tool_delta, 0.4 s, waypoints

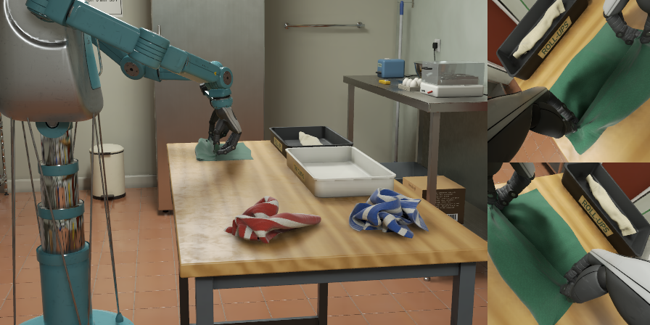R -83 411 2108, -46 88 -13, 85 48 23, 0, tips 15 43 123, 21 55 126, 5 52 124. L -110 410 2319, -48 88 1, -88 -48 1, 0, tips 13 -44 124, 22 -50 126, 2 -49 126. Base. Camera 437, 0 21 98, 100 1 0

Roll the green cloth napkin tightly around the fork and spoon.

R499503498495500500523t500484502i500511499m500513502 L500498499504500500521t502517500i498484500m502486499 B500500500
